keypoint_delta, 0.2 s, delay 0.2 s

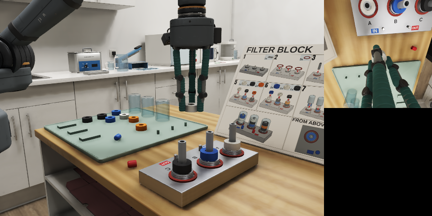R 69 139 645, 0 100 0, -16 0 -99, 33. Base. Camera 267, 0 22 98, 100 2 0

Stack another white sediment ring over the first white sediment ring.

R568491442502500496503500505
